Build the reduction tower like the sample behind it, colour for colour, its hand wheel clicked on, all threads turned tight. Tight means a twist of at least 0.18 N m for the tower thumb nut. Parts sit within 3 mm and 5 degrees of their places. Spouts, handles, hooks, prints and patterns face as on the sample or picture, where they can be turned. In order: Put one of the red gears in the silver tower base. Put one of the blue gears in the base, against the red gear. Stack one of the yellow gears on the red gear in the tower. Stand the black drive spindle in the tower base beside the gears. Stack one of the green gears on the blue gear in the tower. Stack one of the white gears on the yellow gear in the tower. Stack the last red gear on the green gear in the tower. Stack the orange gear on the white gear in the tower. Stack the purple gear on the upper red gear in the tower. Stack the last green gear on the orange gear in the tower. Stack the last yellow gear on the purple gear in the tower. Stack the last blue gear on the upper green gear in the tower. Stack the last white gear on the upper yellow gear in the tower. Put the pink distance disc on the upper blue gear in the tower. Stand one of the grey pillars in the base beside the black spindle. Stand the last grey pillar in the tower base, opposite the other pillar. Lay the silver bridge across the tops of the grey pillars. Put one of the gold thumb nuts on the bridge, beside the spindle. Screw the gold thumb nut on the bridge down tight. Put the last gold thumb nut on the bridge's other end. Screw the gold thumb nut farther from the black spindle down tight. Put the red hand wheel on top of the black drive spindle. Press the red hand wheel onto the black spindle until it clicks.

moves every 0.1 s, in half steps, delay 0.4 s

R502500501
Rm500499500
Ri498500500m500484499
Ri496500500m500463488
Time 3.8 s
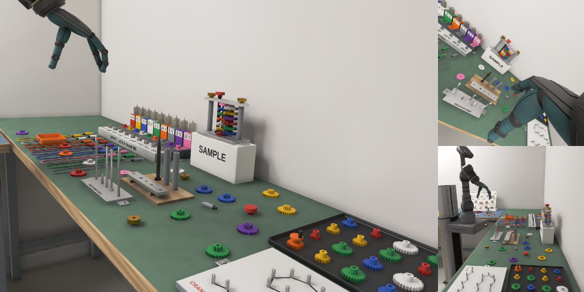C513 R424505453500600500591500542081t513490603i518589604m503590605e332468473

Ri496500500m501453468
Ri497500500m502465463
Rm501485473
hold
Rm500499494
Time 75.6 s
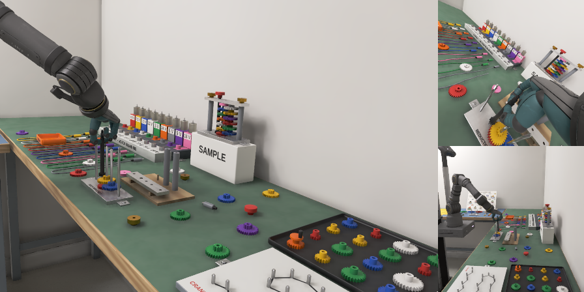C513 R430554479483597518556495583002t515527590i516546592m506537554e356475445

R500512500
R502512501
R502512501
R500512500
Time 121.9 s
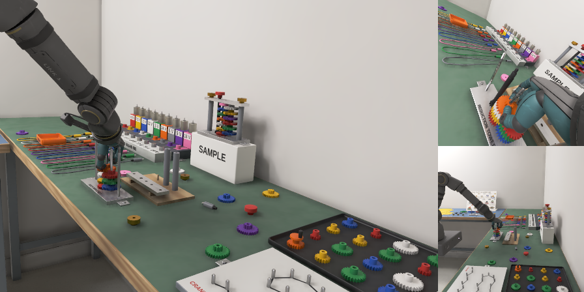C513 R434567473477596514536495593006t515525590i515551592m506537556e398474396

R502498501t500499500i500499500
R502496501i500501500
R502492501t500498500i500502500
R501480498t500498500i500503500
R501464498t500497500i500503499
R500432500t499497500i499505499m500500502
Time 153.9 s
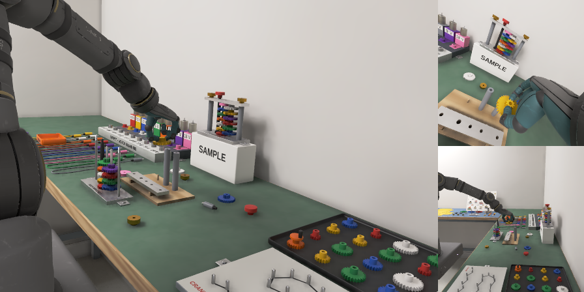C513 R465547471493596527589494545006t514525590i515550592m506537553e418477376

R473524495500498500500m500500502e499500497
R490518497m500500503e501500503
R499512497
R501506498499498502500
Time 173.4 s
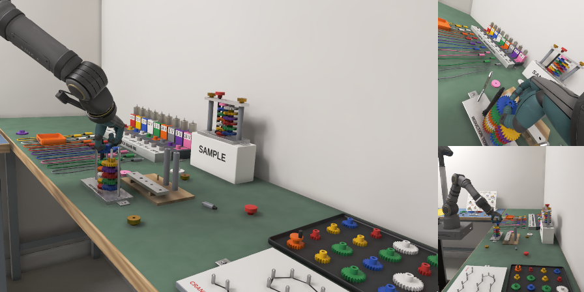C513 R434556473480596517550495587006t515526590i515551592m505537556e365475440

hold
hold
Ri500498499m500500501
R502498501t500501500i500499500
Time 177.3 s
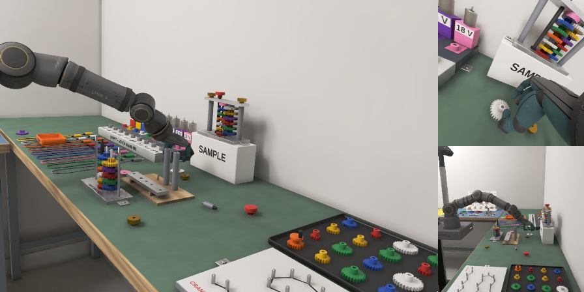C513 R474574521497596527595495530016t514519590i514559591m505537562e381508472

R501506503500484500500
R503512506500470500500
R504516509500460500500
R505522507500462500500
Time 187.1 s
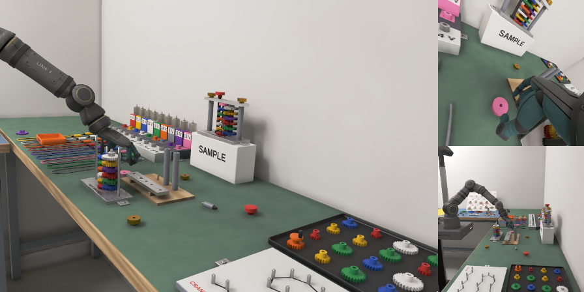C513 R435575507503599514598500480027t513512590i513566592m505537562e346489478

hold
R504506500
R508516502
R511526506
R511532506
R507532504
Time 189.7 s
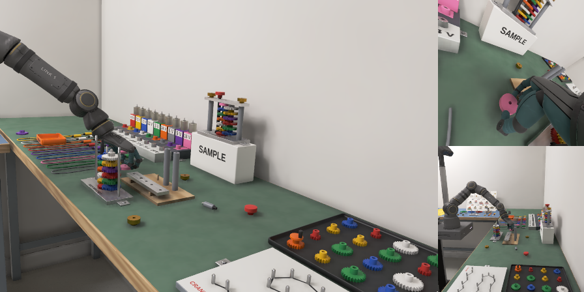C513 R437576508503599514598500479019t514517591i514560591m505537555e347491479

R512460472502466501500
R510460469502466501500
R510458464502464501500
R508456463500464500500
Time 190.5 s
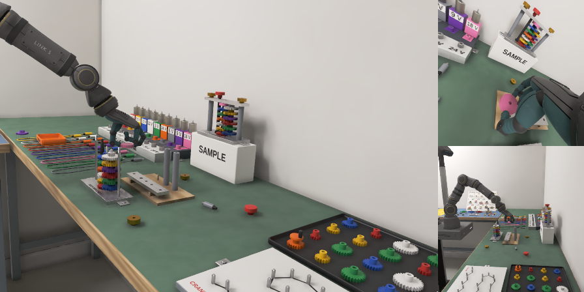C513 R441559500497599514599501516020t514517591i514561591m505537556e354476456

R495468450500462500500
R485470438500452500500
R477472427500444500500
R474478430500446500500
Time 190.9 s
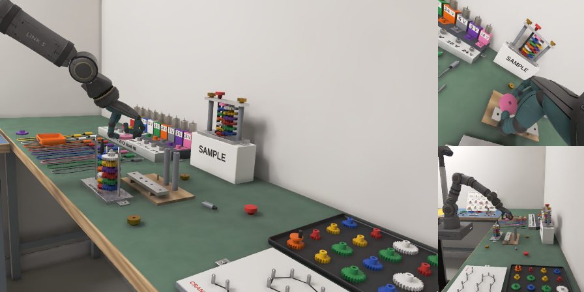C513 R441552492494599513592500539020t514517591i514561591m505537556e355473445

R478490443500456500500
R484508462500464500500t499502499i500496499
R490522477500470500500
R495526488499478502500t499501499
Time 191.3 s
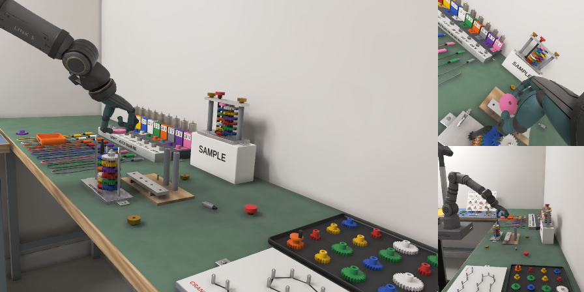C513 R438546481491599511578500563020t514517591i514561591m505537556e354471438

R499520497499484502500t500501499
R501512498m500500501
R500506500500494500500
R500502500500498500500
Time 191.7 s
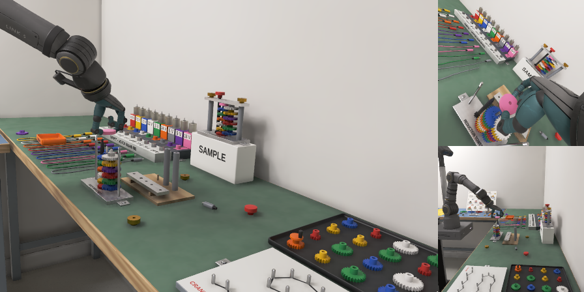C513 R435547473489599509560500580019t513517591i514560591m505537556e355471436

R502500501
hold
hold
hold
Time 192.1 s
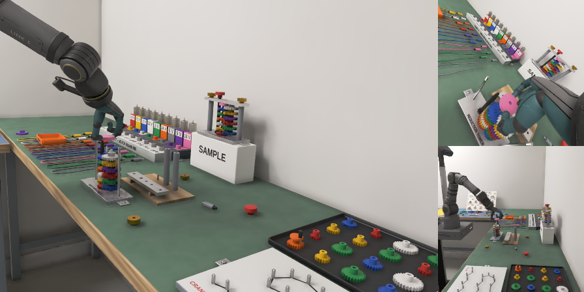C513 R434549473488599507554500584019t513517590i514560591m505537557e357472436

R500500500
R500504500
R503506499
R503508499
R503508499
R501510498
R500512500
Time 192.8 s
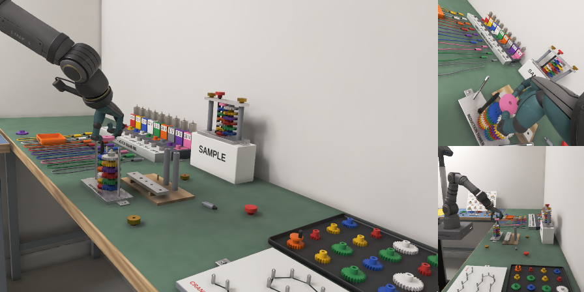C513 R434550473488599507554500584020t513517590i514560591m505537557e358472436

R500514500
R500514500
R500512500
R502512501
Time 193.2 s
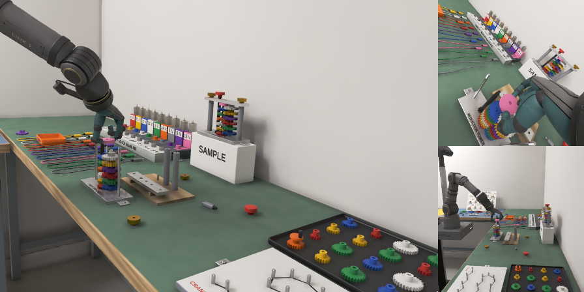C513 R435552473488599507554500584020t513517590i514560591m505537557e358472436

R502512501
R503512499
R500512500
R500512500
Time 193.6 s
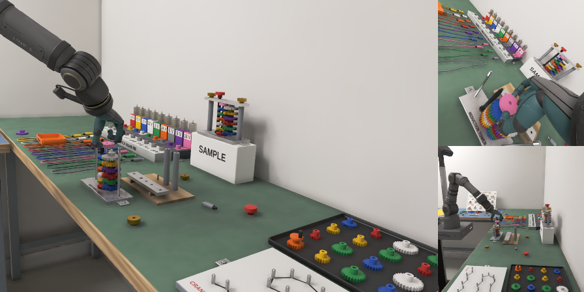C513 R434554473488599507554500584020t513517590i514560591m505537557e359473437

R500512500
R502510501
hold
hold
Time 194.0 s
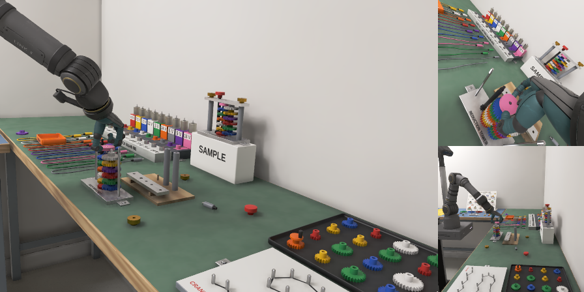C513 R434556473488599507554500584020t513517590i514560591m505537557e360473437

hold
hold
hold
hold
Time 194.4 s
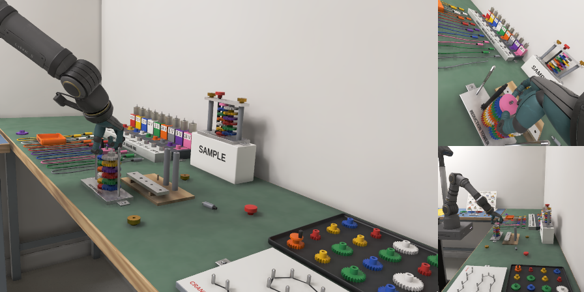C513 R435558473488599507554500584020t513516590i514560591m505537557e361474437

R502500501
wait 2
Rt500501500i500499500
Rt500501500i500500501
Rt500499500i500501500
Rt500498500i500502500
Rt500497499i500502499
Rt498497500i499503500
Rt499497500
Rt500499500i500503500m500500502
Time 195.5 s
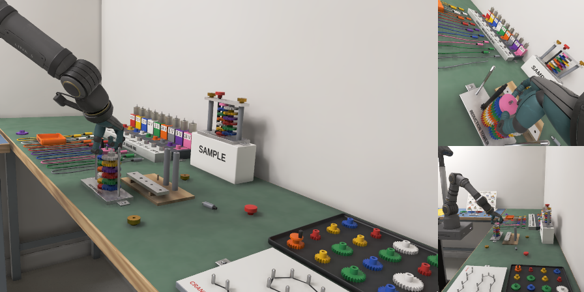C513 R435558473488599508554500584021t513516591i514561592m505537557e361474437

R500494500m500500503
R500482500m500500504
R506468501t501505500i501495500m500500504
R514460503500502500500
R534466509502504501500i500495500
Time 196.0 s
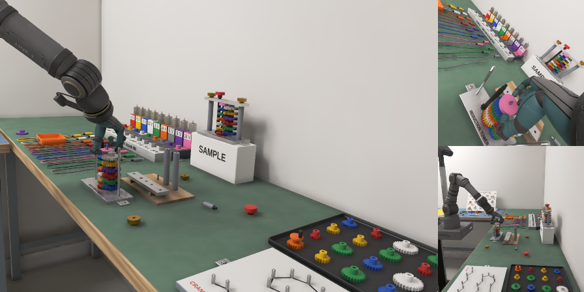C513 R435558473488599507554500584026t513512591i513565592m505537557e361474437

R561480516505508503500
R593494524508512506500t500501500
R621500532510516507500t500502500
R629502534510518507500t500501500
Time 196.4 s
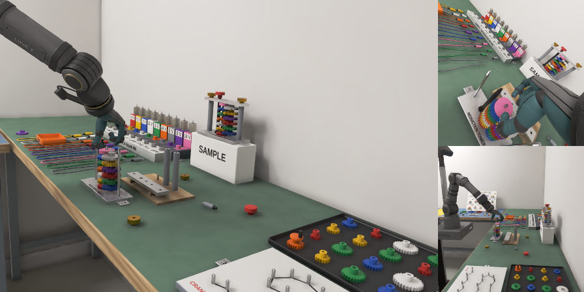C513 R435553473488599507554500584022t513515591i514562592m505537562e360473437

R619504531510518507500i500497499m500500499
R595504525508514506500t500501500i500499500m500499500
R568502517507510504500i500501500m500499500
R544500512m500500501
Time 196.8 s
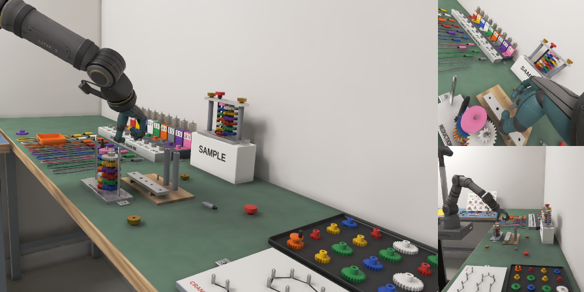C513 R450551477485598512559499581018t514518591i514560592m505537563e371479440

R524500506503504499500i500501500m500501500
R512500502
R506500501
hold
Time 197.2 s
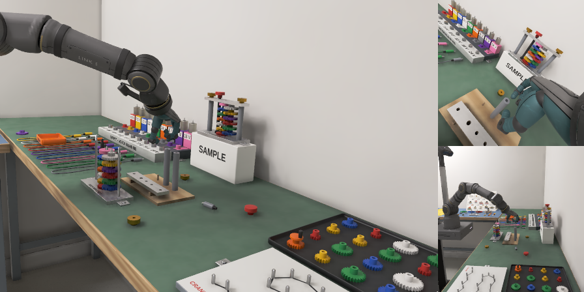C513 R468551482482597518566498575016t514519591i514559591m505536562e385492443

hold
hold
hold
hold
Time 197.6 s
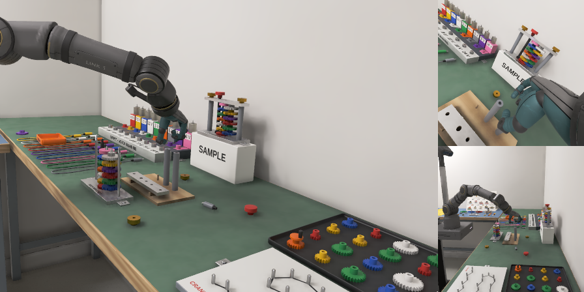C513 R472551483482597519567498574017t514519591i514560591m505537562e388495443

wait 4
R498498499
hold
hold
hold
R498508508
R494516515502500501500
R492530520
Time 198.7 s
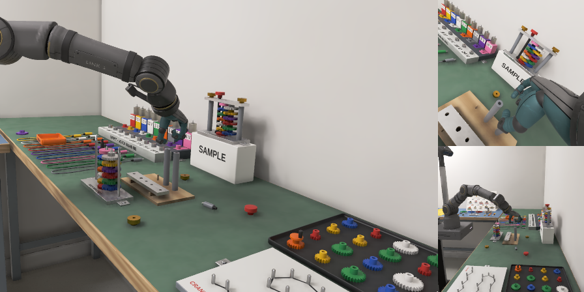C513 R471551483483597519567497574017t514519591i514560591m505537562e387495443

R492538519t500503500i500497500
R495538513t501505500i501495500
R497530505
R500518500i501495500
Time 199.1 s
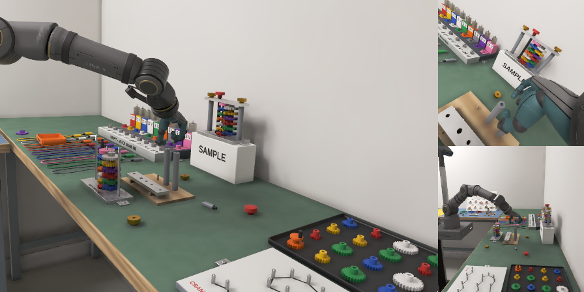C513 R471553484482596520567497574017t514519591i514560591m505537562e387495443

Ri500495500
Rt500501500i500495500
Rt500502500i500495500
Rt500503500i501495500
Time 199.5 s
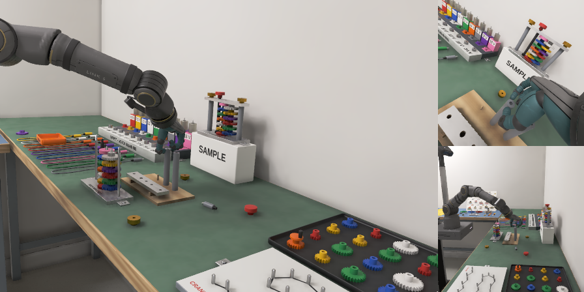C513 R470559487482596520567497574010t514524591i515555591m505537562e388496444

Rt500500499i500499499
Rt500502498i500498498m500500498
Rt500504497i500497497m500500497
hold
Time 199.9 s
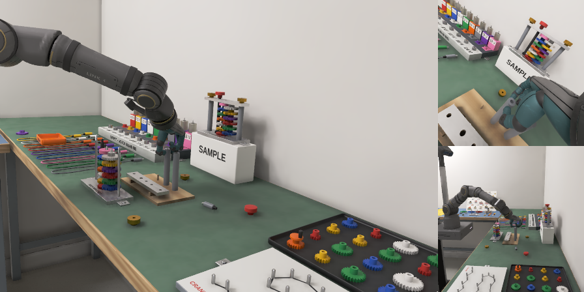C513 R470560487482596520567497574006t515525591i515550592m505537562e388496444

Rt501504499i501496499m500500497
hold
R500498500i501495498m500500497
R500490500t500504499
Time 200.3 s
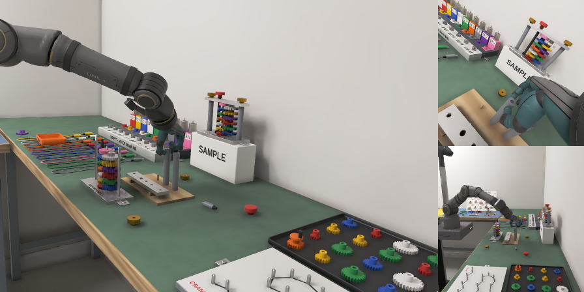C513 R470560487482596520567497574005t514526590i515550591m505537560e388496444

R500478500
R500456500i501495498m500500498
R498438499
R491430500500496500500
R481432501500492500500t500505498m500500498
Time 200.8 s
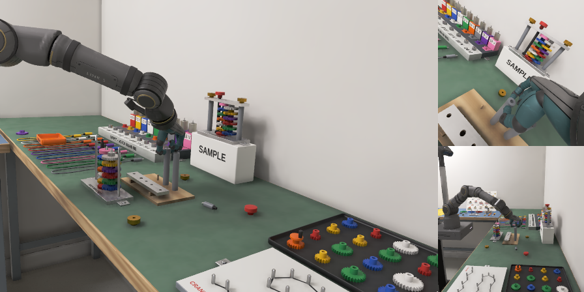C513 R470559487482596520567497574005t515526590i515549591m505537557e388496444

R467438503500486500500
R450442505500480500500
R426438508500470500500
R405432509499464502500
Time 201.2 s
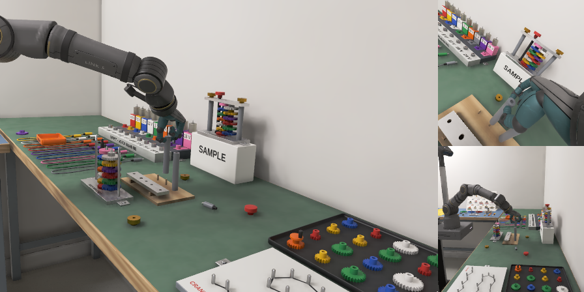C513 R469550487482596520567497574005t515526590i516549592m505537555e386494444

R385432512499460502500
R374440513499458502500
R376454512500462500500
R389470510501466503500
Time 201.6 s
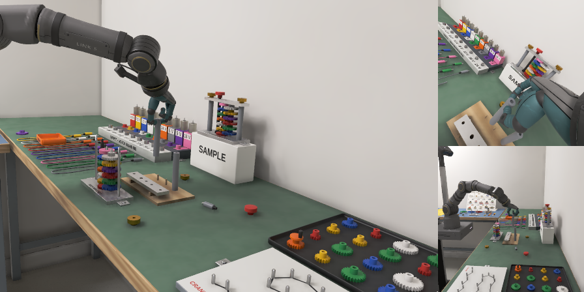C513 R461539487480596518558497581005t515526590i516549592m505537553e381488443

R412484508501474503500
R434494506499480502500
R457498505499488502500
R474500502500492500500
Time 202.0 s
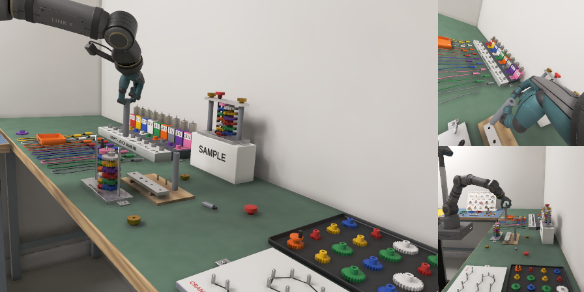C513 R440528489477597512537497593005t515526590i516549592m505537553e368477440

R487500502
R495500502
R497500501499498502500
hold
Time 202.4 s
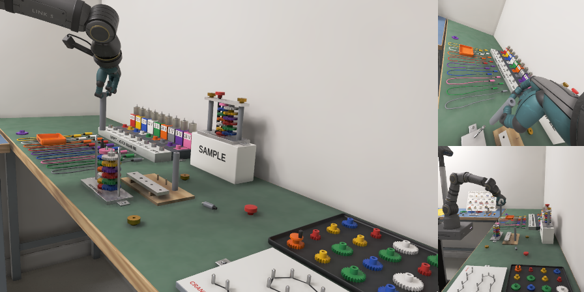C513 R426526490475596509524497597005t515526590i516549592m505537553e360473439

hold
hold
hold
R502500496
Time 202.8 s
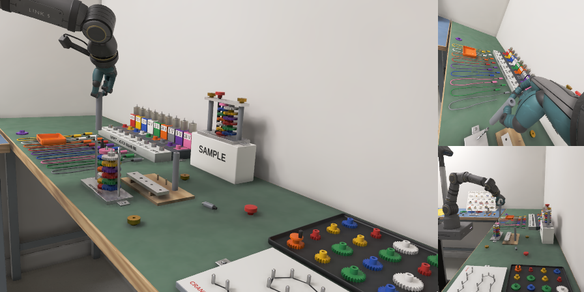C513 R424526491475596509522497598005t515526590i516549592m505537553e359473439

R501502494503500499500t501505498m500501499
R500502491
R498502490504500497500
R498502490
R498504490
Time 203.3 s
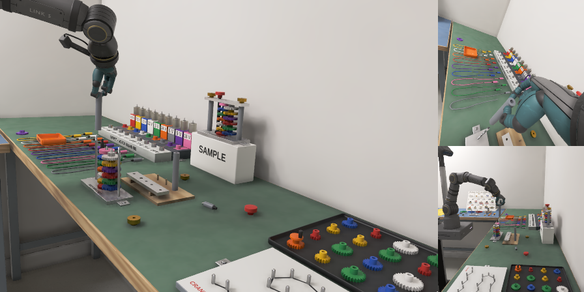C513 R424526490474596508521498598005t515526590i516549592m505537553e359473439

R499504488501500498500
R499504488
R498506490503500499500
R500508496
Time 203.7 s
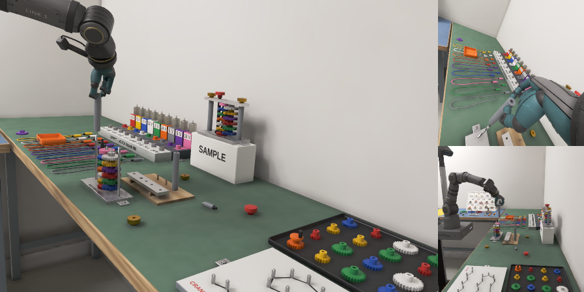C513 R424527489475596510521495598005t515526590i516549592m505538552e358473438

R501510498
R502510501
R500512500
R500512500
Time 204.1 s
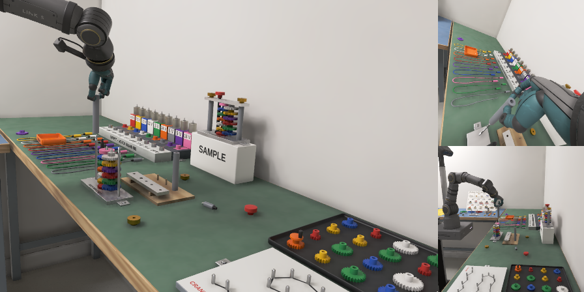C513 R423528487476596511521494598005t515526590i516549592m505538552e357472437

R500510500
hold
hold
hold
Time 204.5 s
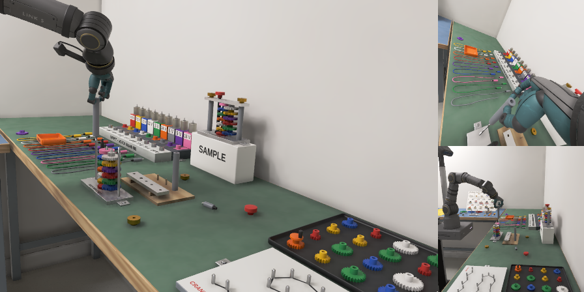C513 R423530487476596511521494597005t515526590i516549592m505538552e358472437

R502506501
R502518501
R500536500
R501554498
R501570498498500499500
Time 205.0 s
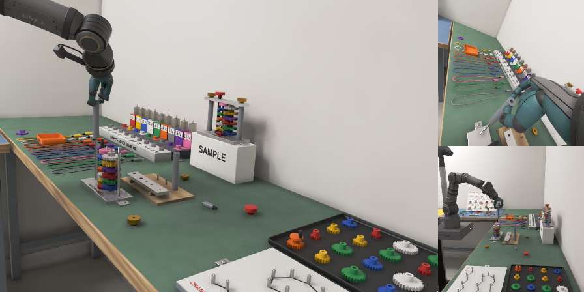C513 R423531487476596511521494598005t515526590i516549592m505538552e358472437

R502582501
R502584501
R502578501t501504499i500495497e525512513
R501562498e520512513
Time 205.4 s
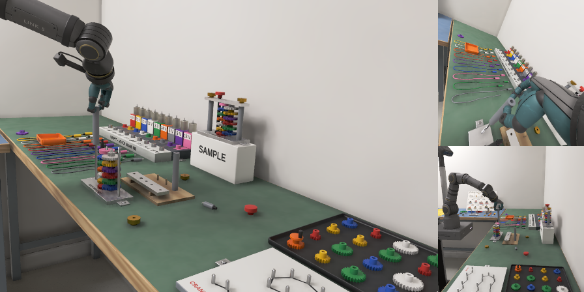C513 R423537487476596511521494598005t515526590i516549592m505538552e359473438

R500548500
R501534498
R500524500
R501514498
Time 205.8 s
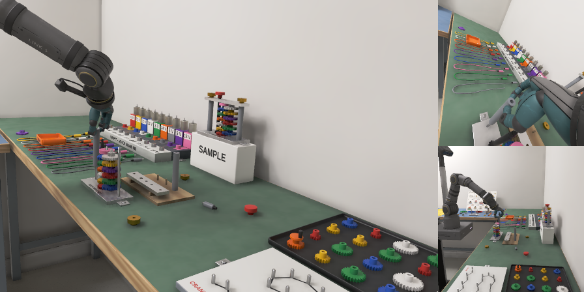C513 R424551487476597511521494598005t515526590i515549592m505538552e364475439

hold
hold
hold
R500500500t500502499i500497499
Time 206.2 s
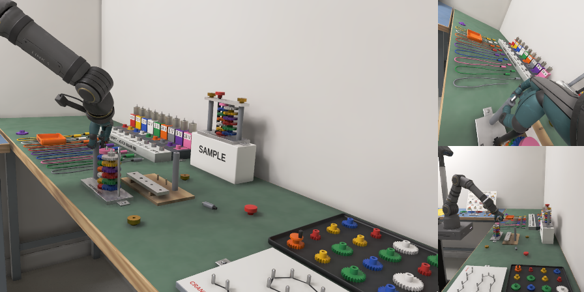C513 R424559487476597511521495598006t516526591i515549591m505538552e366477440

R500498500t500499500i500499500
R500496500i500501500
R500494500t500498500i500502500
R500482500t500498500i500502500
R503464499t500497500i500503500
R504438500t499495500i499507500m500499504
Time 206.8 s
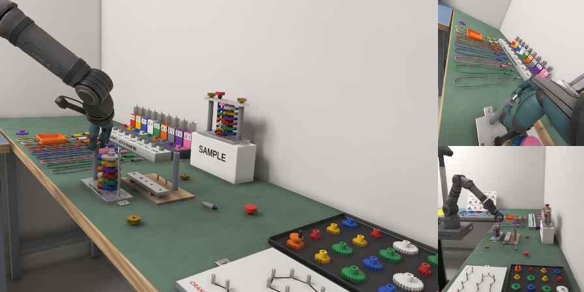C513 R424559487477597510521495598006t516525591i515549592m505538552e366477440

R510420498500502500500t499500500i499504500m500498506
R533432493500514500500t498498500i499506500m500498506
R561458482499528502500m500500505
R601490471499546502500m500500504
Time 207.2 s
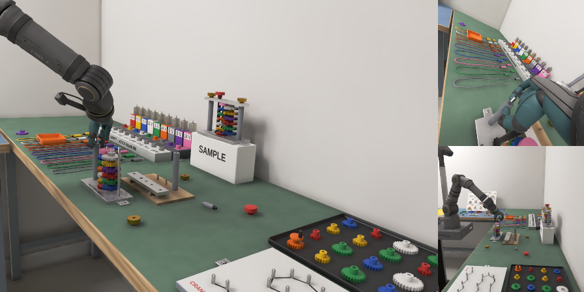C513 R424556487477597510521495598010t516523591i515552592m505538552e365476440

R630510464499560502500
R647520462499570502500m500500502
R650524459499572502500
R645524461500570500500
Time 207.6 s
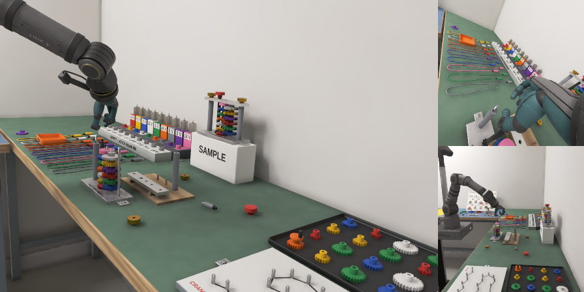C513 R429545486477597512529495596015t514520591i514559592m505536559e363475439

R634522464500566500500
R607516472500552500500
R576512481498538499500
R545508487499524497500
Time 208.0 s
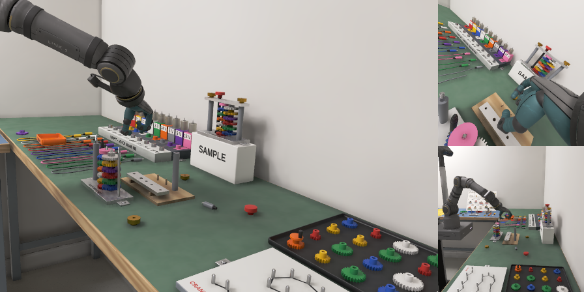C513 R453547480481596519563497577016t514519591i514560592m505536562e373481441

R526504493499514497500
R513502498
R507500499500502500500
hold
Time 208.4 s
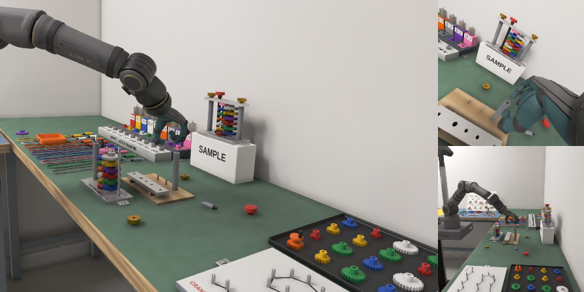C513 R473550474488596524585498552016t514519591i514560592m505536562e382489443

hold
hold
hold
hold
